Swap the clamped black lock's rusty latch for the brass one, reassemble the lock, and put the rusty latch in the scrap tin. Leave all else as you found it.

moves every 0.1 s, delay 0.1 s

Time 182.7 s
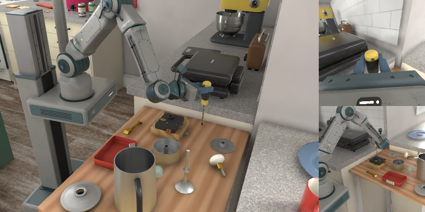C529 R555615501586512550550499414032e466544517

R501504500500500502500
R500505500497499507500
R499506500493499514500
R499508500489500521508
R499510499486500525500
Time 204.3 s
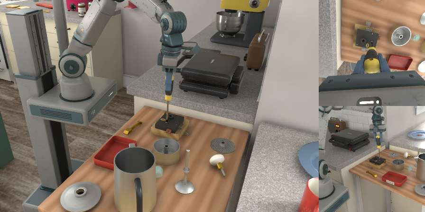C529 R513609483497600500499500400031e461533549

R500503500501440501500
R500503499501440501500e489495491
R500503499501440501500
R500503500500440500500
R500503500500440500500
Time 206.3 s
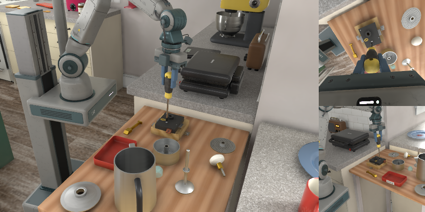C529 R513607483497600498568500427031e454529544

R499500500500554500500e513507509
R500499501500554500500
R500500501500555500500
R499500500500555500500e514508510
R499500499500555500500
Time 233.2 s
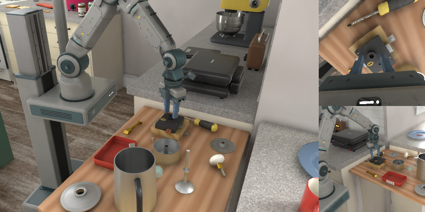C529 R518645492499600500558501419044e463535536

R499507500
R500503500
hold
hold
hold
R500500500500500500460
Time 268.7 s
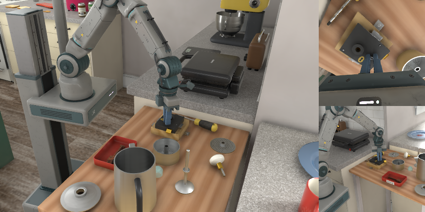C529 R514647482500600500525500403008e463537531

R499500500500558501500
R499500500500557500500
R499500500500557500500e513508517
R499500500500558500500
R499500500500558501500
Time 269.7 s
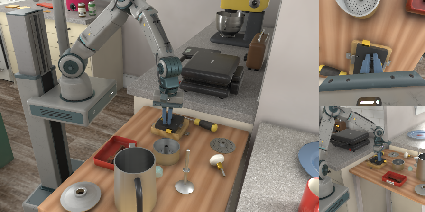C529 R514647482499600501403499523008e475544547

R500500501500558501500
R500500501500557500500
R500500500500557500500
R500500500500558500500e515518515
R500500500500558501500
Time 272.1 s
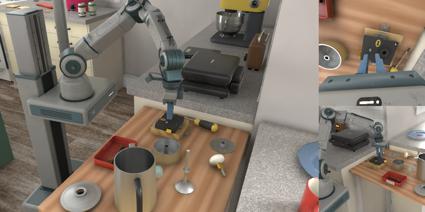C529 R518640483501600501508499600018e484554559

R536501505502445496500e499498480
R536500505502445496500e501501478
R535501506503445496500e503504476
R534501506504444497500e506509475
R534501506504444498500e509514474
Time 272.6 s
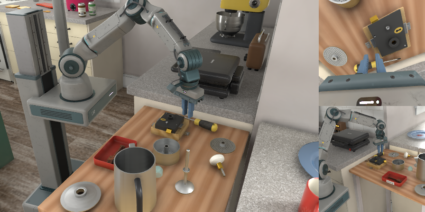C529 R535640486504600507423499564018e484554549

R534501506505444498500e511520473
R533501505505445499500
R532502504505445500500
R529506504504447500500
R525511503504450501500
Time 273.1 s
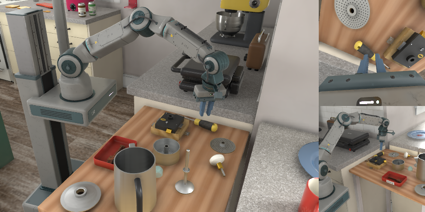C529 R553640489494599515405498470018e490565535

R517513502503462501500
R510512501502475501500
R504507501501488500500
hold
hold
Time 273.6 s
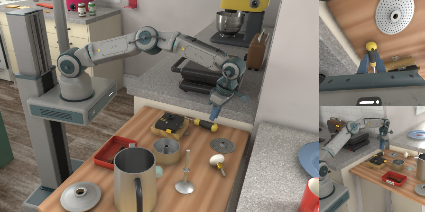C529 R561646490483598513438499421018e496580527

hold
hold
hold
R500502500500500500529
R499504500
R499508501500499500500
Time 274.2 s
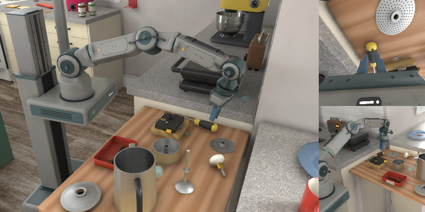C529 R561646490483598513438499422033e496580527

R499510501
R499515501
R499518501
R498520502
R498519502
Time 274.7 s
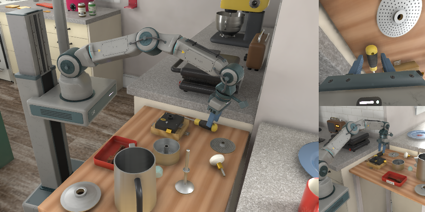C529 R560653491483598513439499421047e497581528

R498514501e503505505
R500508500
R500503500
hold
hold
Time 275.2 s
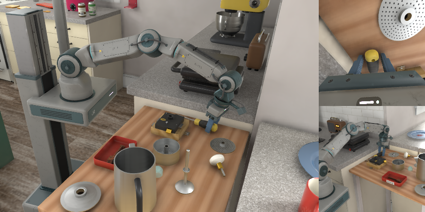C529 R560658491483598513439499421047e497583530

hold
R500500500500499500460
R500500500500499500460
R500500500500500500467
hold
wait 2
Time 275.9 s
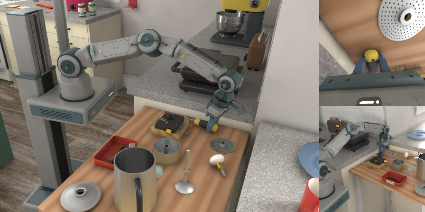C529 R560658491483598513439499421032e497583530

R500496500
R500489500499500499500
R500475501498500498500
R499463501498499497500
R499452500497497496500
R498449500496492494500
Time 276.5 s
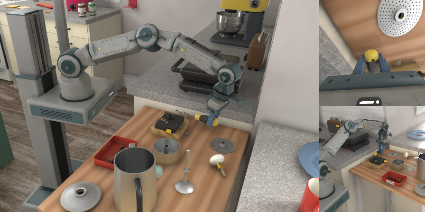C529 R560650491486598510439500420032e495577532

R498450502495480491500
R498456502494468489500
R499460502495459487500
R499462503497455485500e469459506
R498464503500454483500e467463497
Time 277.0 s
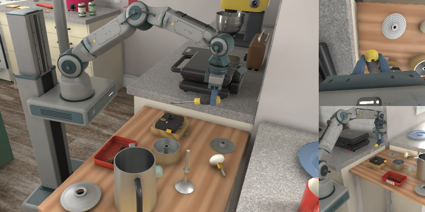C529 R559626492502600500478500403032e484556538

R497467505503455482500
R497476505506461479500
R496484507510467475500
R495491509515473473500
R494495509519478473500
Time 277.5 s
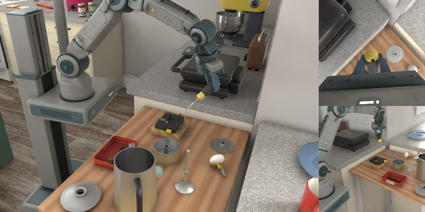C529 R557613495533592519549501413032e467540531

R494498509521484473500
R494497509523489473500e488506466
R493497508524494473500e491510468
R494499507524498475500
R495504504519500481500
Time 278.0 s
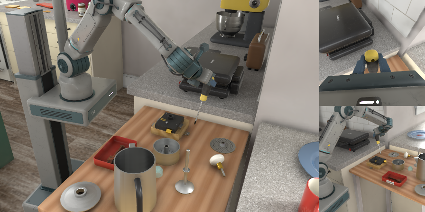C529 R554610500559554560571500430032e458540513

R496509503512500487500
R498513502506500494500
R499513501
R500509500
R500505500
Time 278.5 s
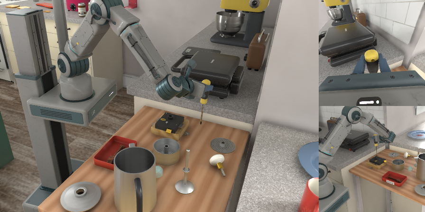C529 R553616501567528568571500430032e459546504

hold
R500502500500500500500
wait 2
R500503500500500500508
R500503500499500501500
R500505499496500504500
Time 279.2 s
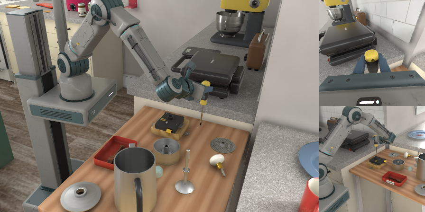C529 R553616501568528568571500430033e459546504

R500506499491500509500
R499508499486500515508
R499510499482500518500
R499512498480500520500
R499513497480500520500
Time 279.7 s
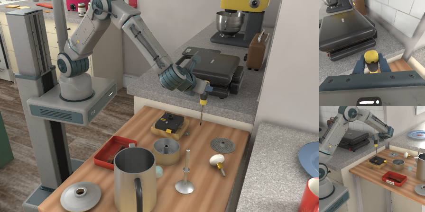C529 R552617502559553561572500431033e459541513

R499514497480501521500
R498514497480501521500
R498514497480501521500
R498513497480500521500
R498513498480500521508
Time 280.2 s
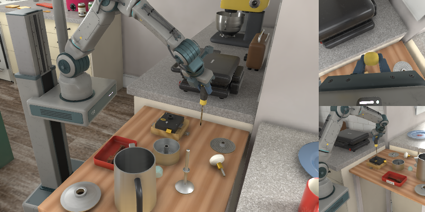C529 R551620500538584539571500430032e463539524

R498511498480500521500
R498510497480501521500
R497511496481501520500
R497511497484500517500
R498511497489500512500
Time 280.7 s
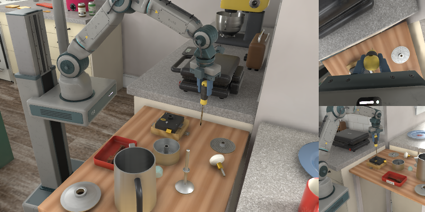C529 R550622499508599508571500429032e472543536

R498511497494500508500
hold
hold
hold
R500508499499500501490
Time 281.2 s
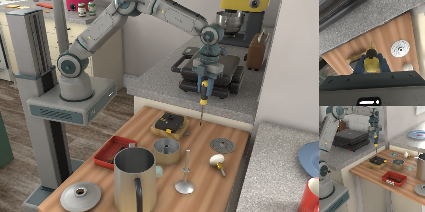C529 R550622498498600498571500430032e476546539

R500504499
R500498499
R500489499e501499504
R498478499499499501500
R495471498500496500500
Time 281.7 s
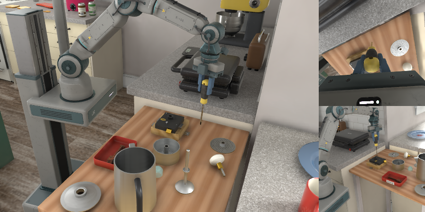C529 R550619498497600497571500430031e476546540

R490467495500490500500
R484465492500483500500
R475472490500473500500
R466482486500464500500
R460492483501456500500
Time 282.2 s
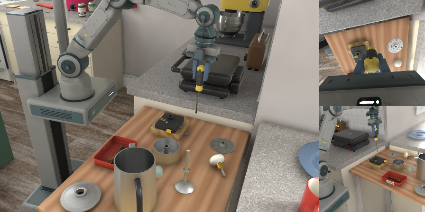C529 R539604494498600496592501461031e465537538

R457497482501451500500
R455500482501449500500
R456500482500450500500
R462502484500457500500
R471504488501466500500e481492499
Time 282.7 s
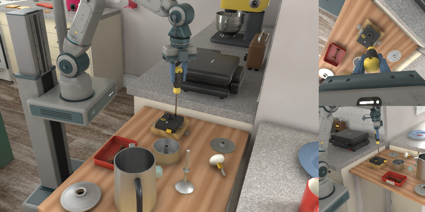C529 R519603485501600497592501538031e449528534

R483505493501479500500
R493504497500490500500
hold
hold
hold
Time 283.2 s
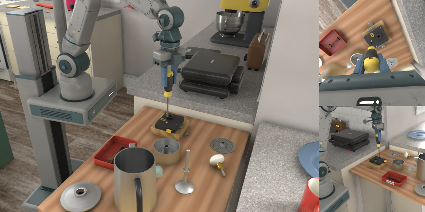C529 R513605482501600498579500561031e444526533

R500504501
R500508501
R500510501
R500509500500504500500
R499506500500523500500
R500504500500543500500
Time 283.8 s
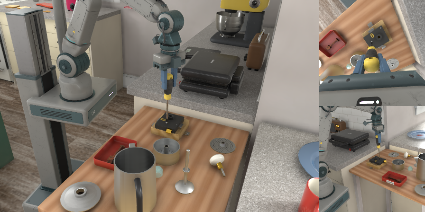C529 R513608482501600498581501559031e445526533

R501504500500555500500
R500504500500557500500
R500504500500558500500
R500504500500558500500
R500503500500558500500e510504508
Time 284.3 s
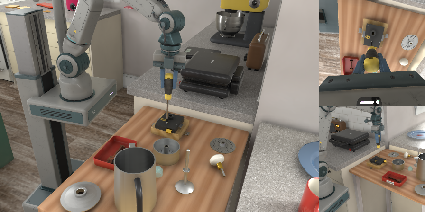C529 R513609482499600497597500475031e447527535

R500503500500558500500
R500503500500558500500
R500503501500558500500
R500503501500558500500
R500503501500558500500
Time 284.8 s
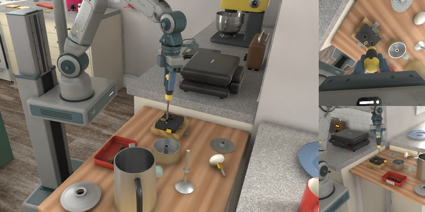C529 R513609482497600499519500402031e452529540

R500503501500558500500e512504509
R500503501500558500500
R501503501500558501500
R501503500501558501500
R500503500501558500500
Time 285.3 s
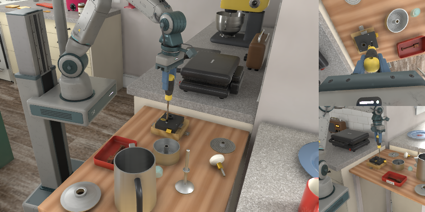C529 R513609483498600501434500425031e456530543

R500503501500554500500
R500503501500535500500
hold
hold
hold
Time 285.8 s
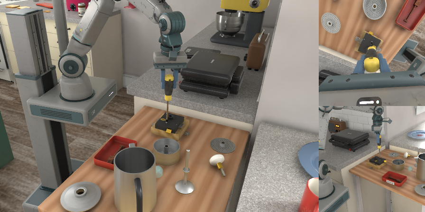C529 R513609483500600503401500487031e458532546

R501498501500493501500
R500494501500482501500
R500493500500466500500e495497496
R499495500501454499500e494497494
R500499500501447500500
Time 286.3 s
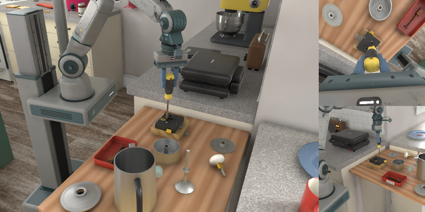C529 R513607483498600503411500454031e457531545

R500500499500446500500
R500499499500445500500
R499499500500445500500
R500500500500446500500
R500500500500446500500
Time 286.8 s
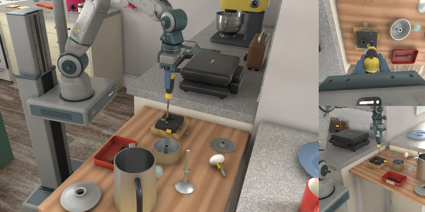C529 R513607483497600501487500401031e452529540

R500499499500445500500
R500499499500445500500
R500500500500446500500e494498497
R500500500501446500500
R500500500501445500500
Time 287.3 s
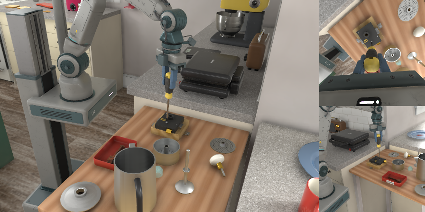C529 R513607482498600498575500434031e449528537

R500499499500445499500
R500499500500445499500
R500500501500448500500
R500504500500459500500
R500508500500476500500
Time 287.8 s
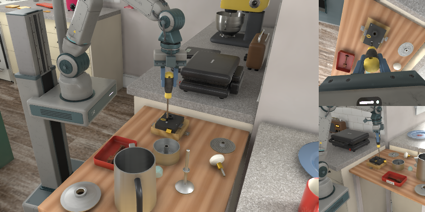C529 R513607482500600497599500515031e446527534

R500506500500509500500
R500504500500540500500e508502506
R500503500500556500500
R500503501500559500500
R500503500500559500500
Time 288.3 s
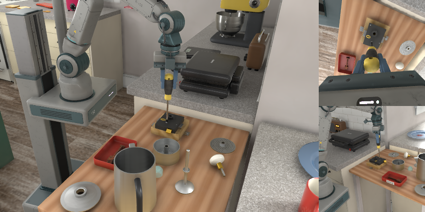C529 R513609482499600498599500489031e447527536

R500503500500559500500
R500503500500560500500
R500503501500560500500
R500503501500560500500e511504509
R500503501500560500500
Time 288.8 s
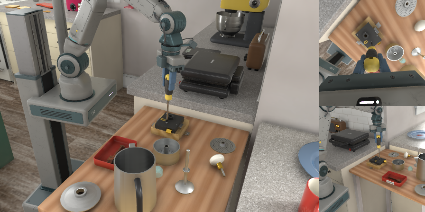C529 R513609482498600499542500409031e451528538

R501503501500560501500
R501503500500560500500
R500503500500560500500
R500503501500559500500
R500503501500559500500e512506512
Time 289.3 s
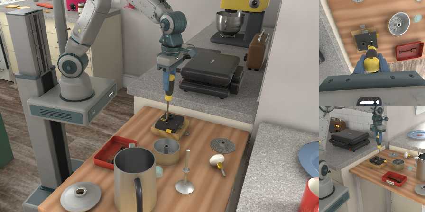C529 R513609483498600502434500425031e456530543

R501503501500560500500
R501503501500560501500
R501503501500560500500
R500503500500560500500
R500503500500560500500e514509514
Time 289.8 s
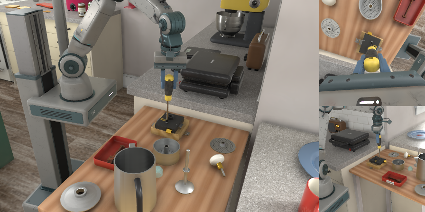C529 R513609483500600503400500508031e460533548

R501503500500560500500
R501503501500559501500
R501503501500559501500
R501503500500556500500e518515516
R500503501500537500500
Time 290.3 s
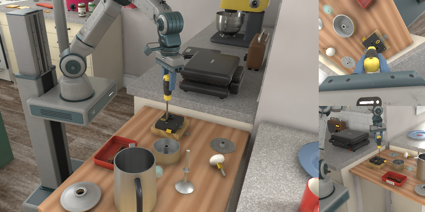C529 R513609483502600502466499594031e468539557

hold
R500503501500504500500
hold
hold
R501498500501492500500
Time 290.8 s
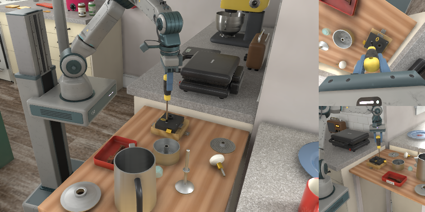C529 R513609483503600501488499599031e470540558

R501494500501482500500
R500493501501467500500
R499495501500454499500
R500498500500447499500
R500499500500445500500
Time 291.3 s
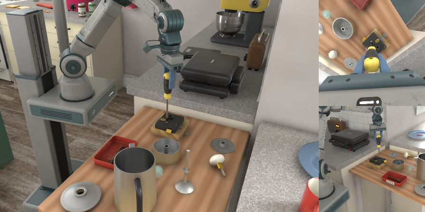C529 R513607483502600502447499585031e465536554

R500499500500445500500e490493489
R499500501500445500500
R499500500500446500500
R499500499500446500500
R500499499501445500500
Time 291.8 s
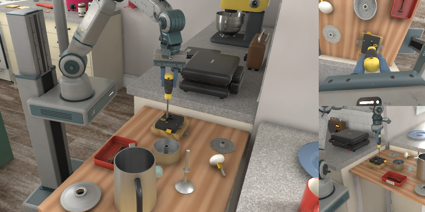C529 R513607483500600503400500503031e459532548

R500499500501445500500
R500499500500445500500
R499500500500445500500e493497495
R500500500500446500500
R500500500500446500500
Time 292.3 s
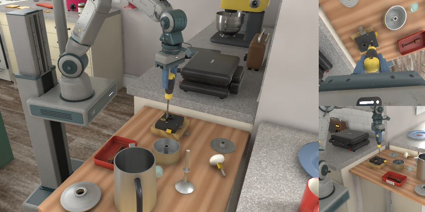C529 R513607483497600502450500413031e455530542

R500499500500445500500
R500499500500445500500
R500499500500445500500
R500500499500446500500
R500500499501446500500e494497496
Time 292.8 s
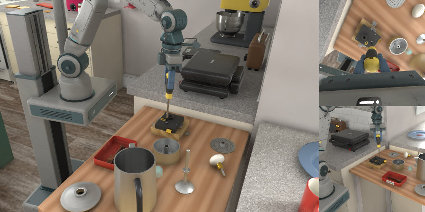C529 R513607483497600499535500406031e451528539

R500499500501445500500
R500499500500445500500
R500500500500445499500
R500500500500445499500
R500500500500448500500
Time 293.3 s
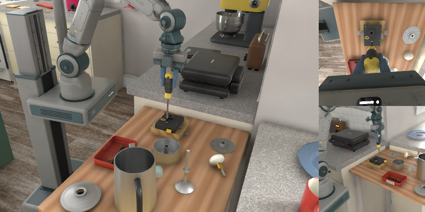C529 R513607482499600498597500477031e447527536

R500503500500459500500
R500508500500476500500
R500507500500509500500
R500504500500539500500e508503506
R500503500500556500500e510503508
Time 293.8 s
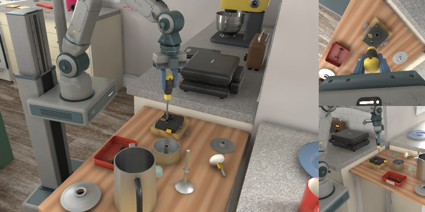C529 R513609482500600497598500519031e447527535

R500503501500559500500
R500503501500560500500
R500503500500560500500
R500503500500560500500
R500503500500559500500
